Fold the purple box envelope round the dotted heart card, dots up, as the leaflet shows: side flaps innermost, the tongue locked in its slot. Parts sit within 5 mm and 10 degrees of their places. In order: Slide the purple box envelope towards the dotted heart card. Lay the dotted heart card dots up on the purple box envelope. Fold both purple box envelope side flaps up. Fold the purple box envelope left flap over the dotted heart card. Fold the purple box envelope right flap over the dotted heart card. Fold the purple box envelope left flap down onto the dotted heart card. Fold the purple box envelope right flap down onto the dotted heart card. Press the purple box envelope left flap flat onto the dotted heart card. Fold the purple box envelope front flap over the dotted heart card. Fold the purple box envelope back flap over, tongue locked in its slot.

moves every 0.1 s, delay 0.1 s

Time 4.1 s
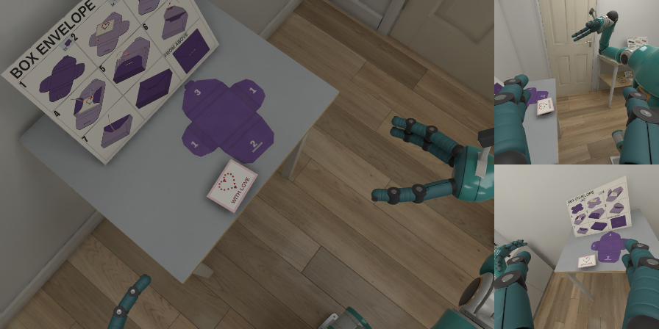C573 R555652298409528530539536585126t500425646i512574647m488574647e654688306 L469672239578507562562507422126t500575645i512426647m488426647e449728165

hold
R500497500 L500497500
R501489499e498491501 L501489499e500489499
R501480499e497484501 L501480499e500479498
R501476499501500501500e498479501 L500475499501500501500e500475498
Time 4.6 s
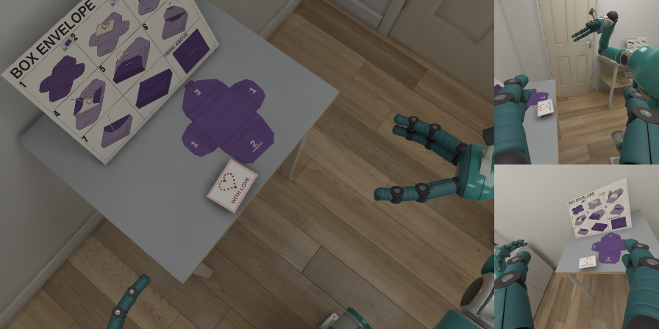C573 R555648298409528530539536585126t500425646i512574647m488574647e654686307 L469669238578507562562507421126t500575645i512426647m488426647e449726165

R500477500e499478500 L500476500e500475499
R500480501e500480499 L500481501e502478498
R499487501499500499500e501485498 L499488501499500499500e505483496
R499497501e500494500 L499498501e504493496
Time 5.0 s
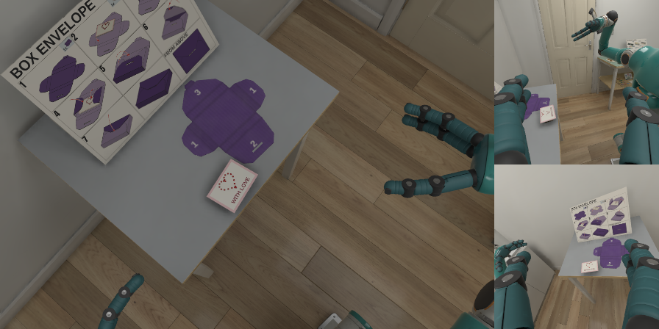C573 R555638298409527530538536585126t500425646i512574647m488574647e653676307 L469659239578507562561508421126t500575645i512426647m488426647e449715165

R499502501
hold
hold
hold
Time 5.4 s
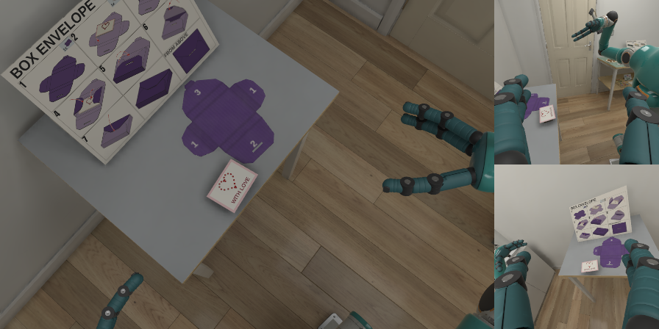C573 R555638298409528530539536585126t500425646i512574647m488574647e653675307 L469659239578507562561507421126t500575645i512426647m488426647e450713164

B501499500
B508495500
B521489500
B534482500
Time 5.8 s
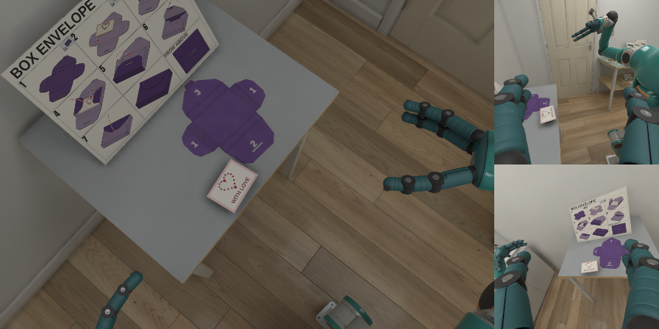C573 R555638300409528530539536585126t500425646i512574647m488574647e653675308 L469659240578507562561508421126t500575645i512426647m488426647e449713165

B543476500
B548473500
B548473500
B544475499
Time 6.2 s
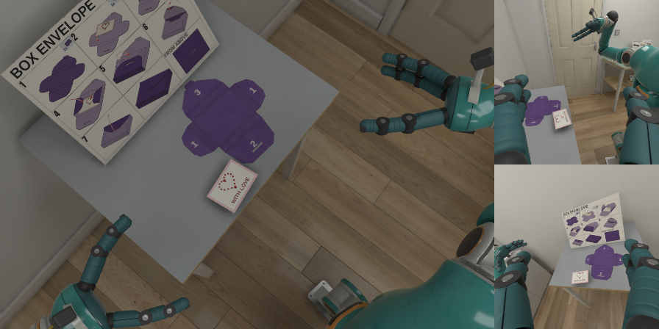C573 R548638322409528530539536585126t500425646i512574647m488574647e647675327 L463659263578507562562507421126t500575645i512426647m488426647e444713184

B536480499
B524487500
B511494500
hold
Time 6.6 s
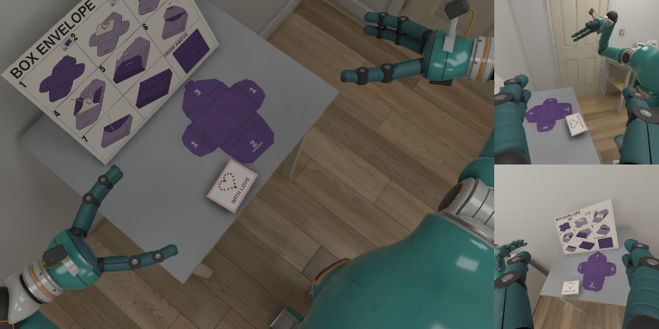C573 R543639339409528529539536585126t500425646i512574647m488574647e642675345 L458659279578507562561507421126t500575645i512426647m488426647e439713203

hold
hold
hold
hold
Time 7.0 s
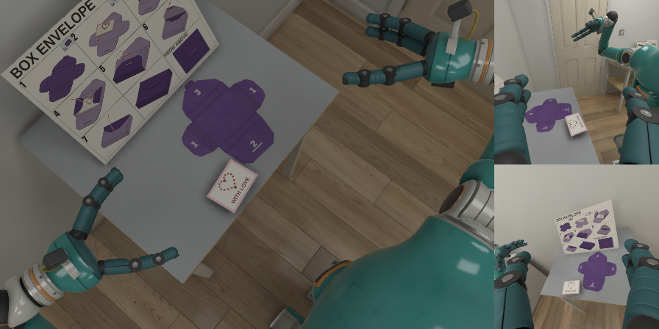C573 R544638337409528530539536585126t500425646i512574647m488574647e642675346 L458659278578507562561507421126t500575645i512426647m488426647e439713203

hold
hold
hold
Re493504505
Re487507509
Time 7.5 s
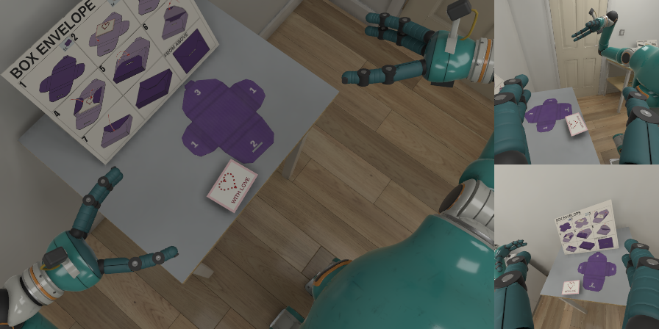C573 R544638337409528530539536585126t500425646i512574647m488574647e642675346 L458659278578507562561507421126t500575645i512426647m488426647e439713203

Re484507510
Re484507510
Re485506509
Re483506509
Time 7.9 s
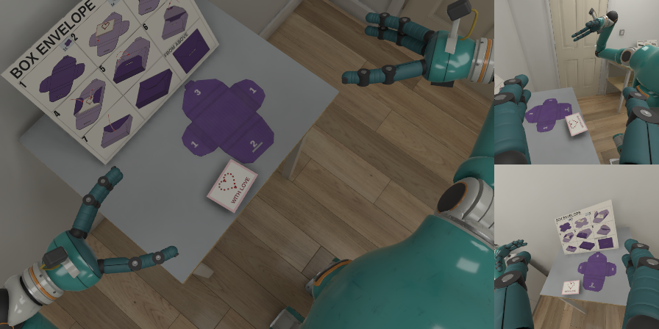C573 R544638337409528530539536585126t500425646i512574647m488574647e636678350 L458659278578507562561507421126t500575645i512426647m488426647e439713203

Re481507510 Lt500499500i500501500m500501500
R498504501499500498500 L501503501498498500500t500495500i500505500m500505500
R494509502499500496500e496499502 L504507503495495499500t500498501i500501501m500501501
R490514503498501494500 L507510504491492499500t500490503i500508502m500508502
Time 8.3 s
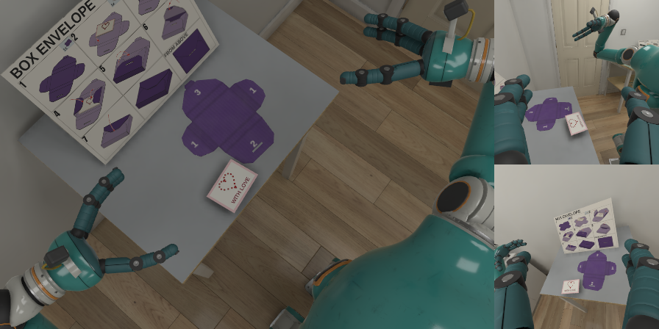C573 R543640338409530529539536585126t500425646i512574647m488574647e629680353 L459660279577508563563505423126t500572646i512429647m488429647e439713203

R487520504497501492500 L508514506488490499500t500498500i500502500m500502500
R485522504497501491500 L508515507488488499500t500490502i500508502m500508502
R484522505497500491500 L509515507487488499500t500478503i500516503m500516503
R485522505496500491500 L510515507487488499500t500503499i500497499m500497499
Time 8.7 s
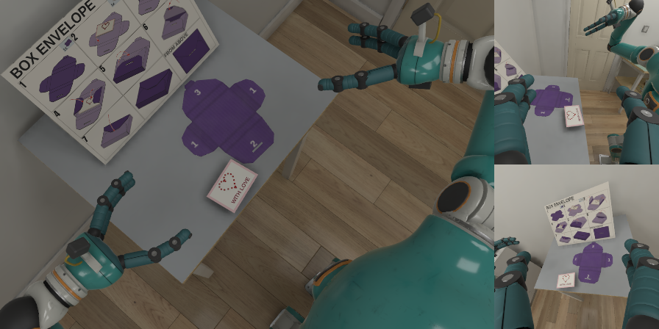C573 R537648339414542529545534583126t500425646i512574647m488574647e630677353 L462666282566519572575491434112t500564648i512435649m488435649e439713196

R485522504496501491500 L509515507487488499500t500499500i500502500m500502500
R485522504497501491500 L509515507487488498500t500514496i500491497m500491497
R485522505497500491500 L509515507487488498500
R485522505497500491500 L509515507487488499500
